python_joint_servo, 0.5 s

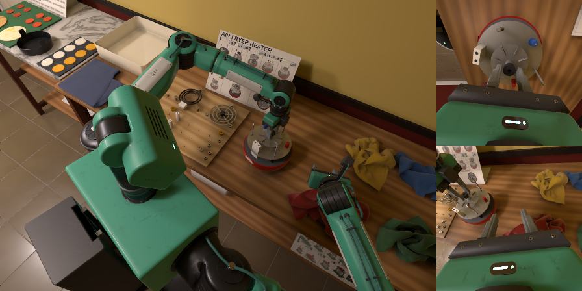R joints 69 69 -69 132 54 -51 40, 567 -216 1101, 69 42 -59, 52 -85 0, 52. L joints 101 19 -106 88 101 -78 160, 619 39 1021, -1 0 -100, 100 7 -1, 34. Torso joints 677. Base. Camera -10 -323 1887, 40 43 -81, 74 -67 1
right.servo_j([1.210, 1.198, -1.198, 2.297, 0.947, -0.887, 0.693])
right.gripper.move(0.052)
left.servo_j([1.759, 0.336, -1.849, 1.529, 1.764, -1.365, 2.790])
left.gripper.move(0.034)
torso.move(0.677)
base.move(0.000, 0.000, 0.000)

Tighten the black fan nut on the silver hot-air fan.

left.servo_j([1.757, 0.335, -1.846, 1.526, 1.763, -1.369, 2.753])
left.gripper.move(0.000)
